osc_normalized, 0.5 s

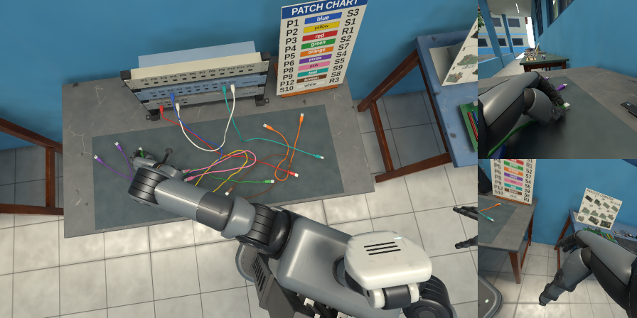R 310 -420 224, -7 29 -95, 98 18 -2, 96, tips 17 -13 122, 29 106 123, 6 107 125, -18 107 121. L 170 755 20, 44 51 -74, 47 -83 -29, 4, tips 18 -36 123, 24 -56 125, 6 -58 125, -13 -40 61. Base. Camera 62 264 1196, 20 8 -98, 37 -93 0

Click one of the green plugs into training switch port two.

[0.000, 0.000, 0.000, 0.000, 0.000, 0.000, -1.00, 0.000, 0.000, 0.000, 0.000, 0.000, 0.000, 0.000, 0.000, 0.000, 0.000, 0.000, 0.000, 0.005, 0.001, 0.516, 0.002, 0.000, -0.063, 1.00, -0.003, 0.033, 0.017, 0.003, -0.036, 0.012, 0.000, -0.004, 0.003, -0.001, -0.012, -0.027, 0.000, 0.000, 0.000]
